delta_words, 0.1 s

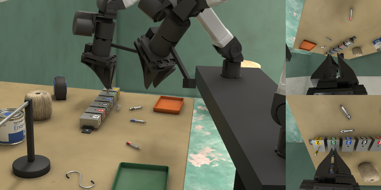R -91 401 1269, -16 99 4, -27 0 -96, 7. L 36 318 1025, -37 78 51, -81 0 -59, 24. Camera 461, 1 32 95, 100 -4 0

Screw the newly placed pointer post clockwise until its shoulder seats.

R near 1 cw 25 close 7 L right 0
